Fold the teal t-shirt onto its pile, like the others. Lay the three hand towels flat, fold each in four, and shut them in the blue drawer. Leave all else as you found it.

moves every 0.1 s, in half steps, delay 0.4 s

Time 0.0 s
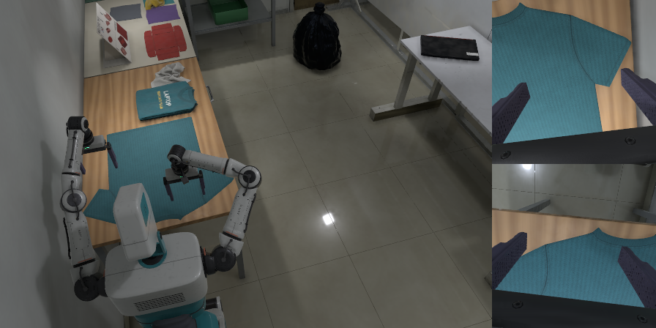C549 R422851509500600500402500479128e493795486 L328825529500600500402500479128e330792462

hold
R511494505504504499500 L504496499506502501500
R526486513513512498500 L512490499514502502500
R537478518520518498500 L517484496521504502500
R542476522523520498500 L521482495523506501500
R545476522522520497500 L522482497523506501500
R545476522522522497500 L525482497524506503500
R545476522522522497500 L524482495524506503500
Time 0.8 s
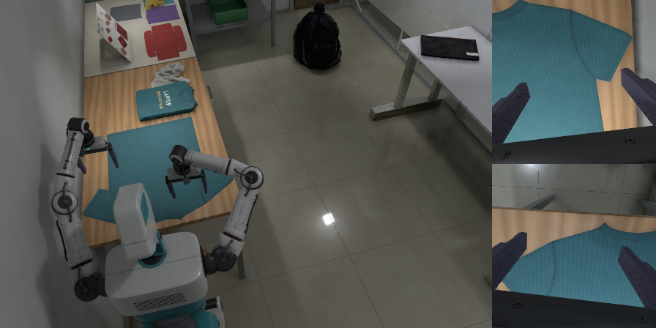C549 R427849512501600509401502487128e497794483 L330823529498600509402500481128e321787455

R545474522524520495500e525488473 L522482497524506503500
R480506492493494500500e490500507 L498504501500500500500
hold
hold
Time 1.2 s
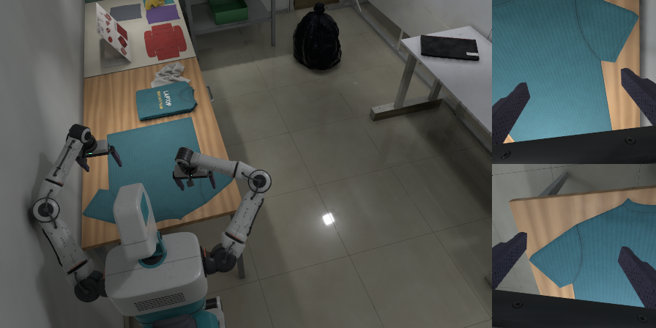C549 R436844516505597523400505502128e502792479 L336820528497597524401501485128e313783447

hold
hold
L499500498 B500500498
B500500492
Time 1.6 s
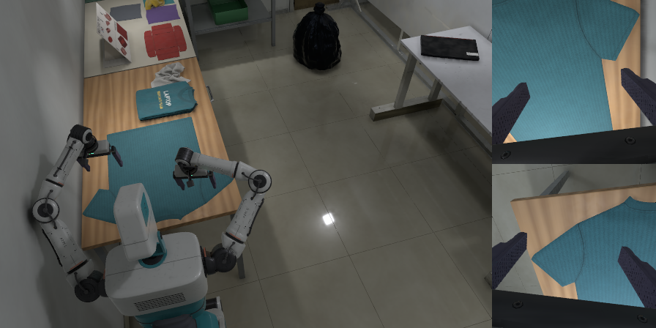C549 R435844516505597522400505501128e502792479 L335820529497597524401500485128e313783447

B500500481
B500500469
R503500500 L504500502 B500500459
R503500500 B500500450
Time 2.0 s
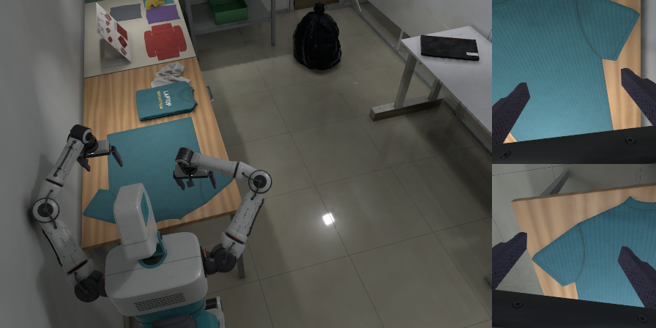C549 R436844515505597522400505502128e503792478 L336820529497597524401501486128e314783448

L503500500 B500500442
R502500499 B500500435
L502498499500502500500 B500500429
R502500499 B500500425
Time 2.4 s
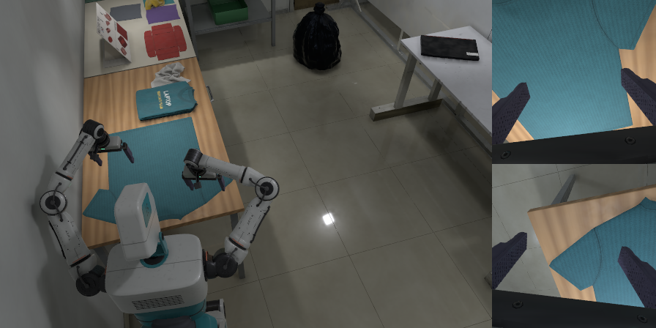C549 R447844512507597521401505512128e509792471 L349820536500597524400501496128e318783455

L501500502 B500500423
B500500423
L500500500 B500500424
B500500426
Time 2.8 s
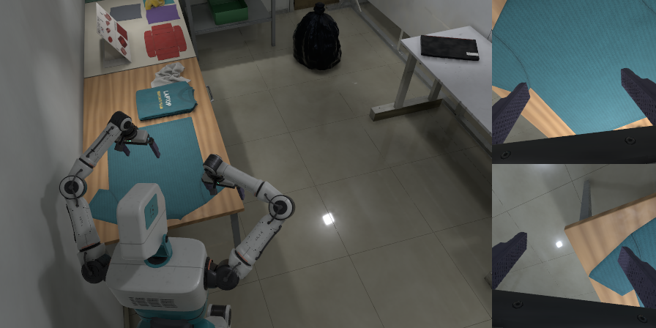C549 R472844500512597519406505535128e523792443 L383820546505597523402501520128e335783477

B500500431
B500500437
B500500445
R498500501 L498500501 B500500453
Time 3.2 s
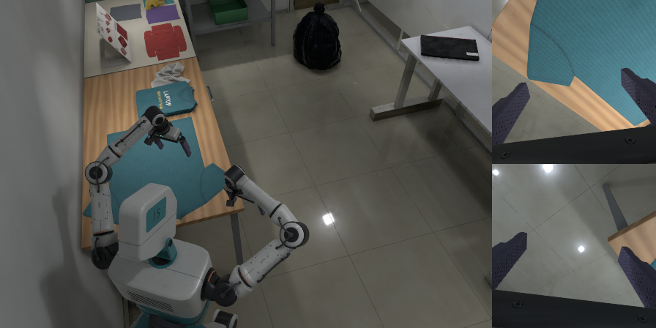C549 R492844485516597516415505553128e529792422 L414820548510597521408501540128e350783489

B500500463
L498500501 B500500473
R498500501 L497500500 B500500484
L496500501
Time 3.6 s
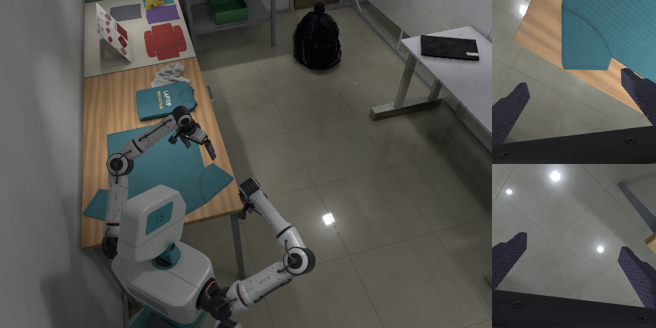C549 R506844469518597513427505568128e531792398 L441820545513597519417500556128e369783499

R498500501
L498500501500498500500
hold
L502500499500500500500
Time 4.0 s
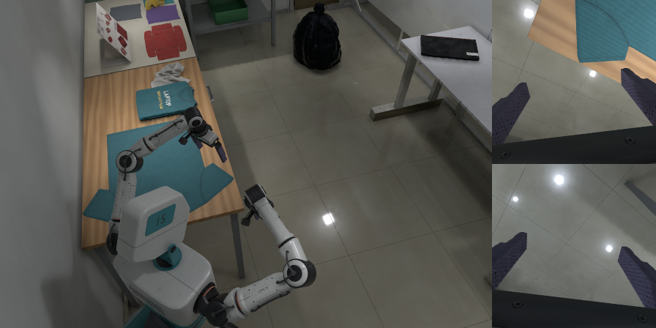C549 R511844462519597512432505573128e531792388 L451820542515597518421500562128e377783502

hold
hold
R505496507507500495500 L502496503508492497500
R510492510510502490500 L506492508514484495500
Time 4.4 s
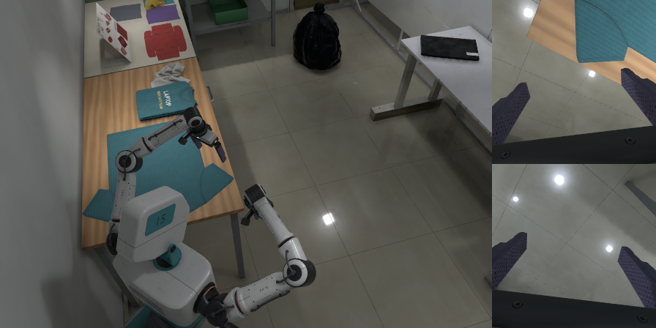C549 R510844462519597512432505573128e531792388 L450820543515597519421500561128e377783502

R511490512512502489500 L506488508515480494500
R512490514512502489500 L507490510517480493500
R512490514512502489500 L507490510517480493500
R509490513512502486500 L506490508515482494500
R509492513512502486500 L506488508517482496500
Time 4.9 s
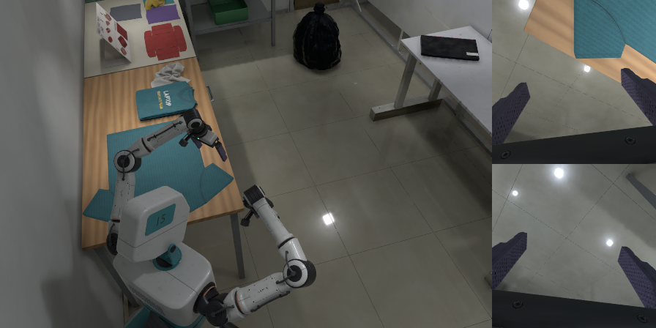C549 R511843463523596515432504573128e530792387 L451819543515596524417499556128e375782501

R511492512512502489500 L507488510518480494500
R512490514512502489500 L506488508517480493500
R512490514512502489500 L506490508515482494500e504484482
R511490512512502489500 L504490509515482494500
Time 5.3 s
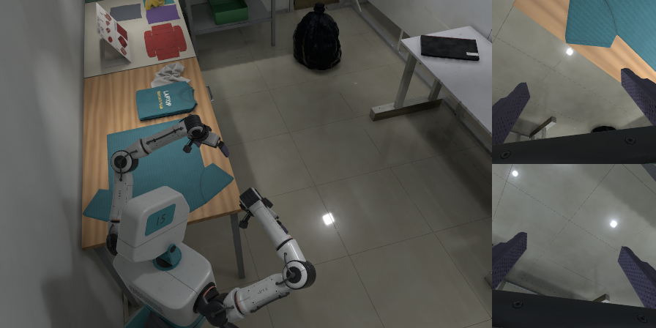C549 R514841466532592524434503575128e530791386 L452817545515591538410497543128e374780499

R511490512512502489500 L506488508515480494500
R511490512514502488500 L505488507517480496500
R509490513512500486500 L505488507518482494500
R511490512511502487500 L505488507517482493500
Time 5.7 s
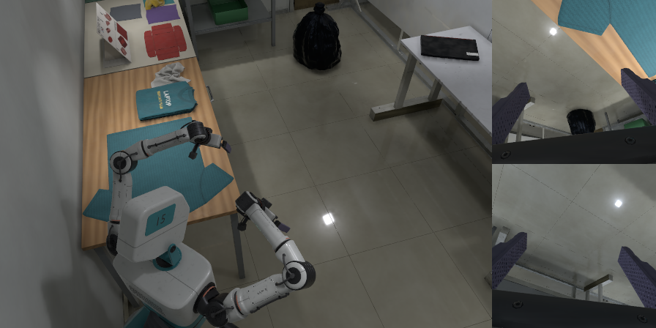C549 R516839469540586531435502576128e530790385 L453815547512585552404497528128e375777496

R510490510510502490500e495492496 L503490508515482494500
R506494508508500494500 L502494506
hold
R500500500 L500500500500500500500
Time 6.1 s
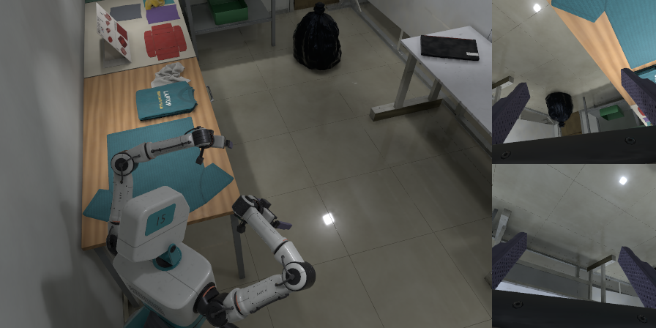C549 R519837472549578539436501577128e529790385 L455812549507576565401499512128e378774491

L500500500
hold
B500500494
B500500483
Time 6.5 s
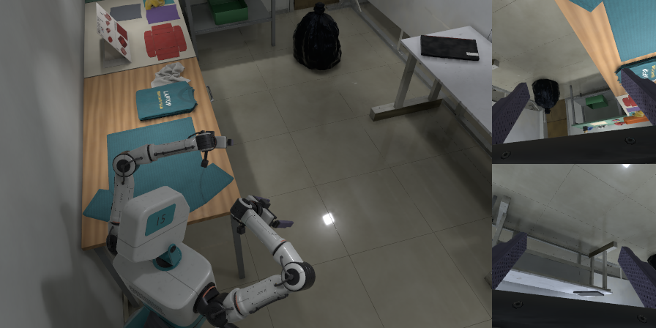C549 R520836473552574543437500577128e529789384 L455810550504572569400500505128e379773490

B500500470
L503500498 B500500459
R500500497 L503500498 B500500449
B500500441
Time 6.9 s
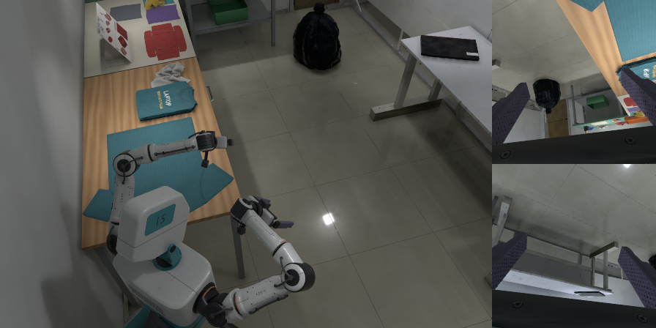C549 R521836472552574542438500578128e529789383 L457810550505572569400500507128e380773491

L502500499 B500500434
R502500499 L502500499 B500500429
R502500499500502500500 B500500425
B500500424
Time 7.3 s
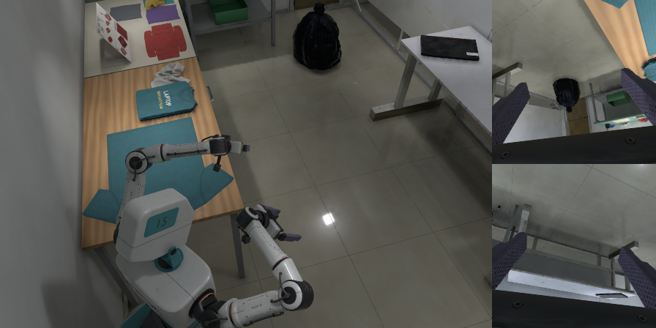C549 R529836456557574534449500586128e526789369 L477811542514572568402500520128e391773493

B500500425
B500500428
B500500433
B500500439
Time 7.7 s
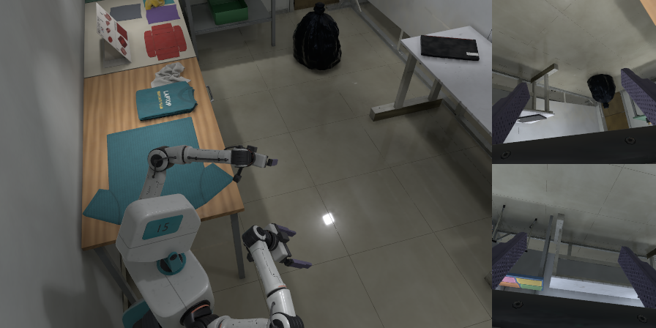C549 R539836428564574521470500595128e517789344 L507811523528572563409500541128e412773495

B500500448
B500500458
R500500503 L500500503 B500500469
B500500480
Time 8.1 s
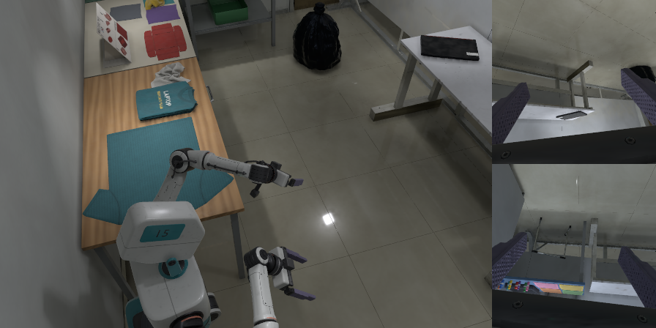C549 R542836399567574507491500600128e502789322 L531811499541572556420500560128e433773492

L500500503
R500500503 L498500504 B504500499
B511500501
R503502500498498501500 L503502500 B520500500
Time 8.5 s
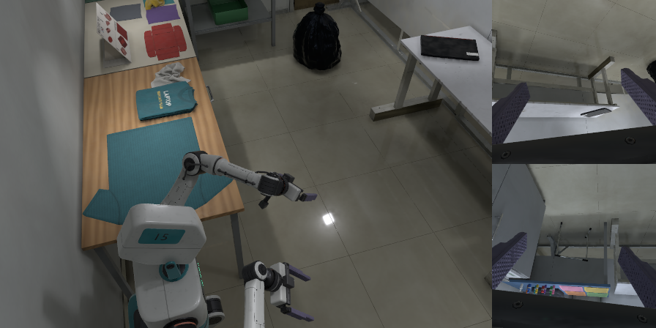C549 R541836384567574499503499600128e491789311 L541810484547572550427500569128e445773488

B528500499
R503502500500500500500 B536500499
B542500500
B548500500
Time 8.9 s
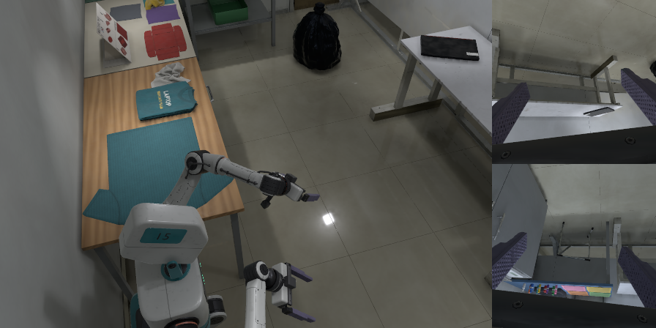C549 R543835384567574498503500600128e491789310 L544810485548572550428500569128e447773489

B554500499
B559500499
B563500499
R500500500 B566500499
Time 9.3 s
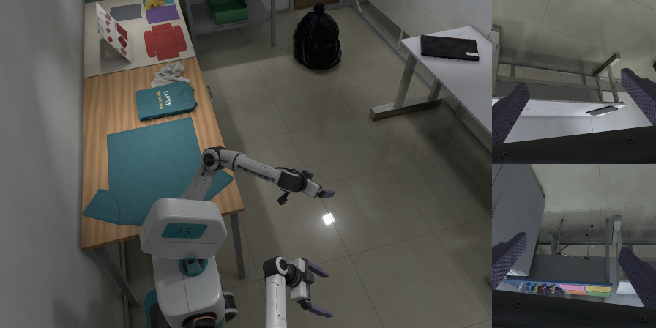C549 R560836388567574498503500600128e506789314 L561810489548572550428500569128e462773493

L500500500 B568500499
B570500499
B570500499
B569500499
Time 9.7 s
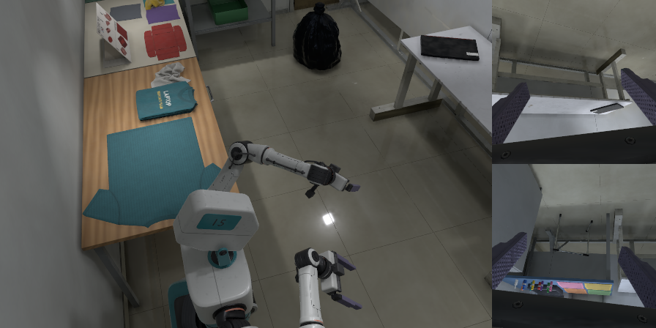C549 R585836395567574498503500600128e530789320 L587810495548572550428500570128e487773499

B568500500
B566500500
B562500499
B558500499
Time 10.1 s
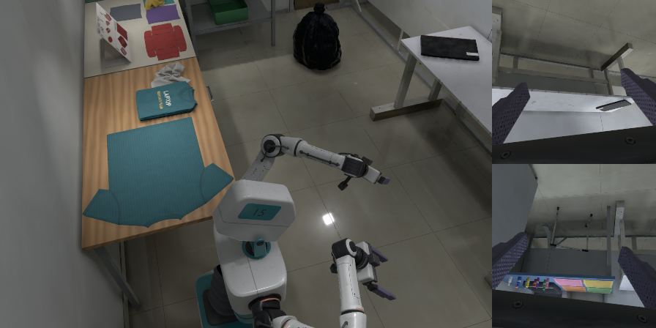C549 R619836403567574498503500600128e567789330 L621811504548572550428500570128e524773509

B553500499
B547500499
B540500500
B533500500
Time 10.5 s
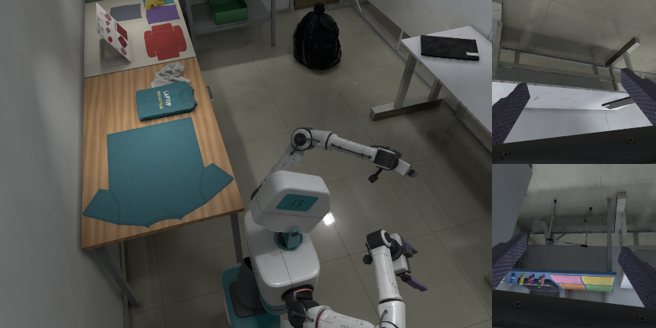C549 R643836409567574497504500600128e587789335 L645811510548572549428500570128e545773514

B526500500
B519500500
B511500500
hold
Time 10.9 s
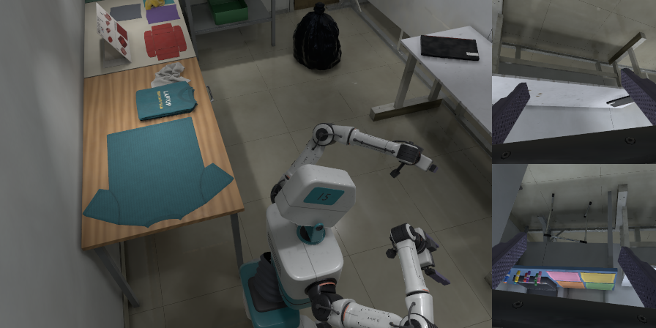C549 R662836414567574497504500600128e608789340 L664811515548572549429500570128e566773519

B503500505
B507500512
B513500520
B519500526
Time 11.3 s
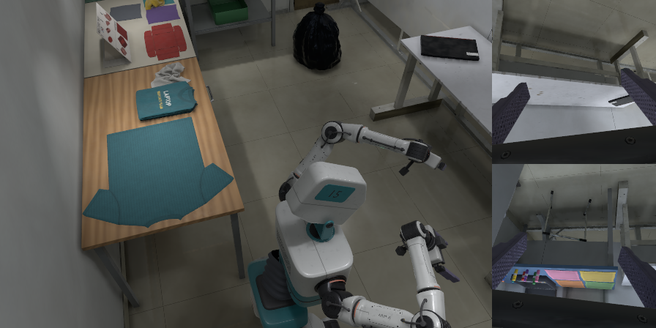C549 R669836416567574497504500600128e616789343 L671811516548572549429500570128e574773522

R501500502 L500500503 B523500533
L500500503500498500500 B527501539
B531502546
B535502551
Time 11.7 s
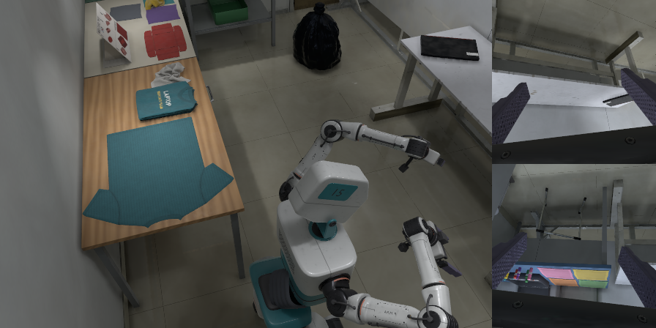C549 R674836424567574501498500600128e626789348 L671810525546572552425500566128e574773525

B538502557
B541502562
R500500503 B544502566
L500502503 B547503570
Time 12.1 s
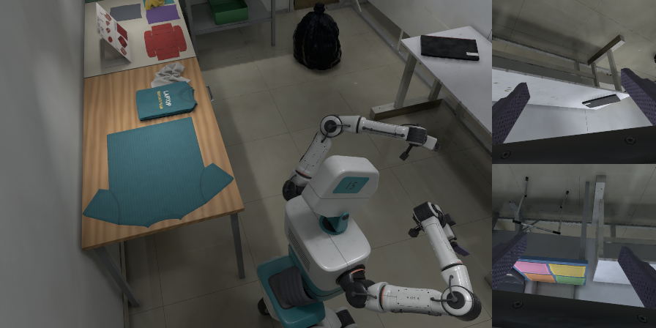C549 R685836444566574509487500599128e643789360 L670810543539572557417500556128e574773531

B550504574
B552504577
L498500501 B553504580
B554504582
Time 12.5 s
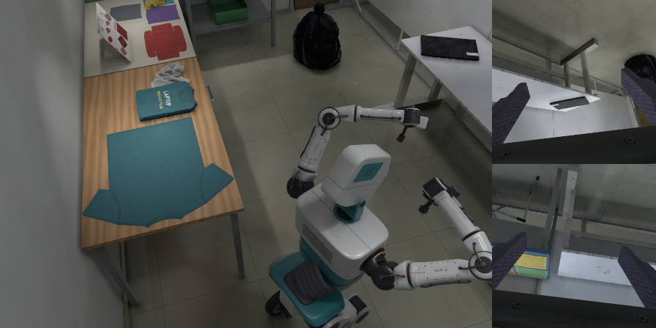C549 R698836479563574521468500595128e672789388 L664810573527572564408500539128e573773542

R498500501 B555504583
B556504583
B556504583
B555504582
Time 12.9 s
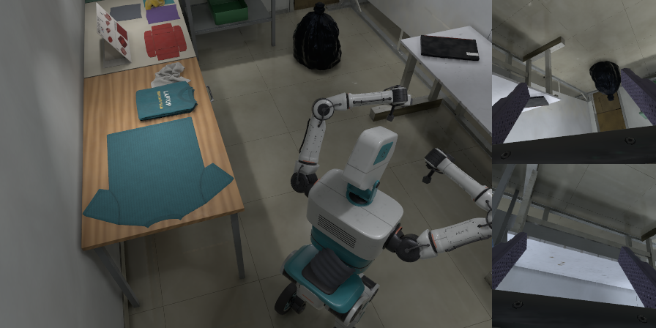C549 R704836530555574538444500583128e706789441 L645810612509572569401500513128e565773559

B554504581
B553504579
B552504577
B550504575
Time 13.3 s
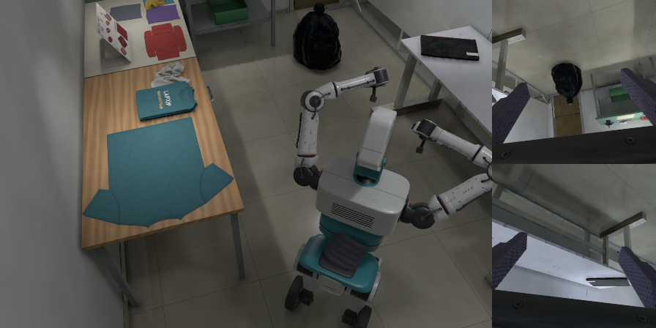C549 R697836579544574550424500566128e721789492 L620811643491572569401500487128e556773571

B547503571
B545503566
B542502562
B538502557
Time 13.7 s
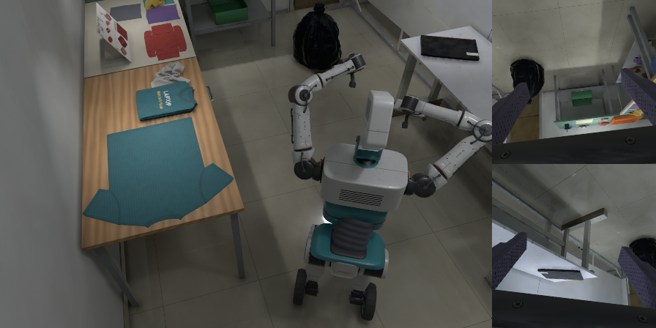C549 R682836616532574558412500548128e724789531 L593811663477572565406500467128e547773578

L500500500 B534502552
R500498497 L502498499 B531501546
B527501540
B522501533
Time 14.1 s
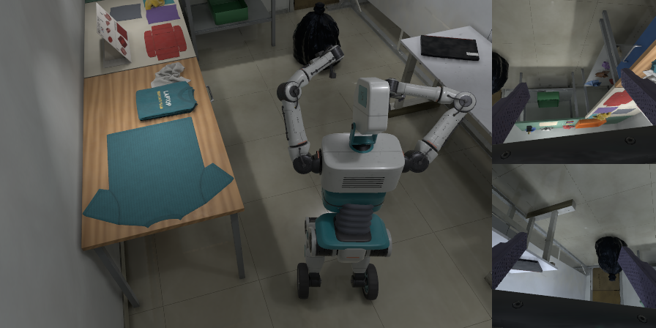C549 R661836648520574564405500530128e719789574 L564811676465572560414500449128e535773584

R502500499 B517500526
B513500520
L503500500 B509500513
R502500499 L503500500 B504500506
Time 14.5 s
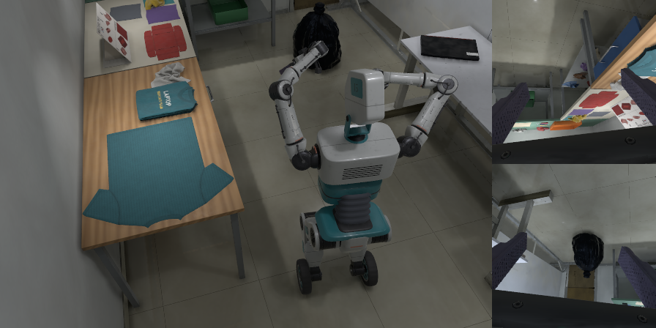C549 R643836667511574566401500517128e710789603 L544811682457572554422500438128e527773587

hold
hold
hold
hold
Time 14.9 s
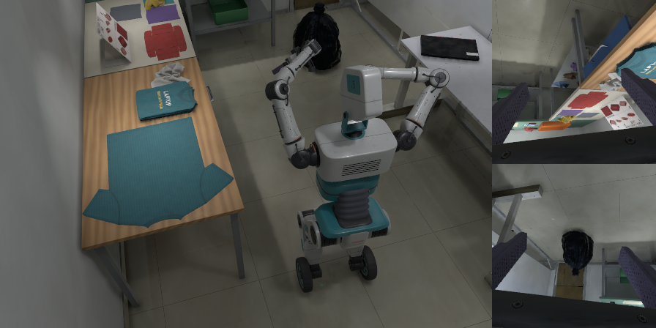C549 R636836674508574566401500511128e705789616 L535811683454572552425500433128e523773588

B502500500
B509500500
B520500500
B532500500
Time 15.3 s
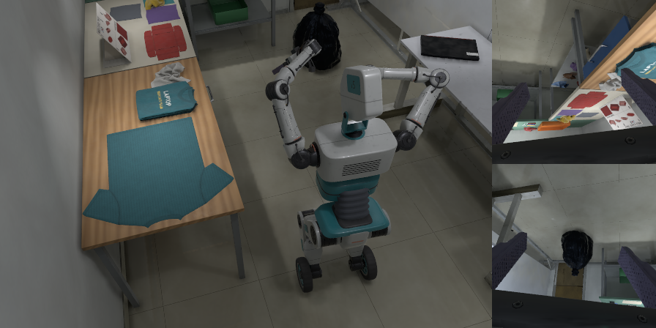C549 R636836673508574567401500511128e705789616 L536811683454572552425500433128e524773588

B543500500
B552500501
B558500501
B562500500
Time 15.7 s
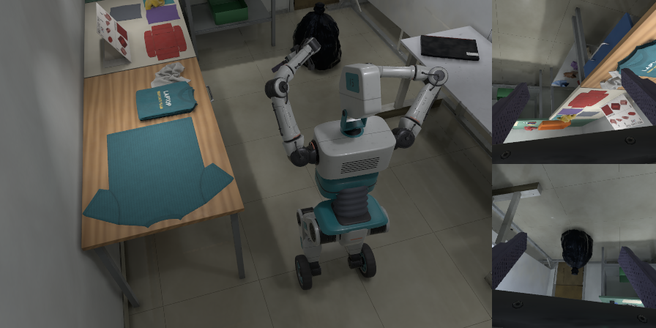C549 R635835679508574567401500511128e704789620 L535810688454572552425500434128e523773592

B564500500
B564500500
B561500501
B556500501
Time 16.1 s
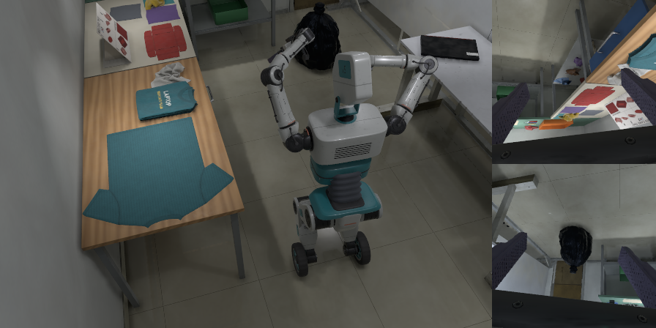C549 R631836702507574567401500511128e700789641 L530810712454572552425500433128e519773613

B549500500
B541500500
B530500500
B519500500
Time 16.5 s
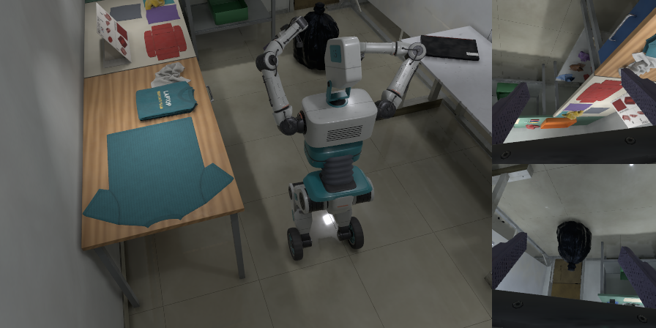C549 R625836730507574566401500511128e695789669 L525811739454572552426500433128e514773640

hold
B501500503
B502500509
B505500516
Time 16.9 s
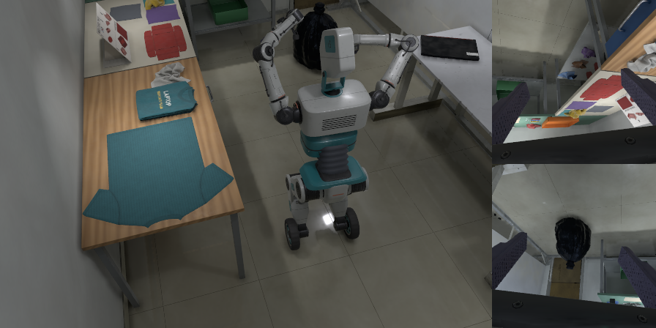C549 R622836746507574566401500511128e692789687 L522811755454572551426500433128e511773659

B508500522
B510500528
L499500498 B512501534
R498500501 B513501540
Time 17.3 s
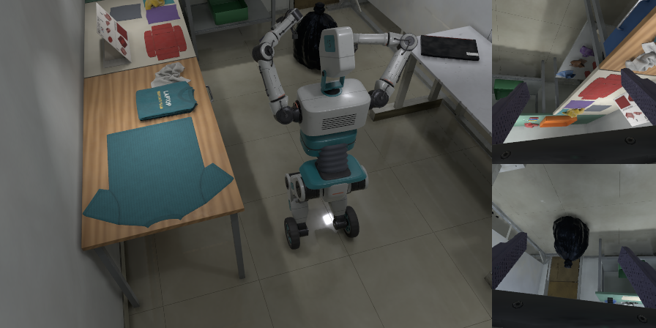C549 R620836747506574567400500509128e691789691 L520810755453572551427500432128e510773660

L497500500 B515501546
B516500551
B518501556
R497500500 B520501561
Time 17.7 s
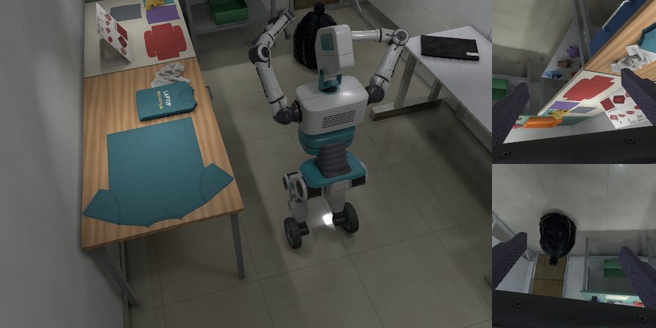C549 R607836754500574567400500500128e683789702 L506811752448572546433500425128e505773656

L497500500 B521501565
B522501569
B523502572
B524502575
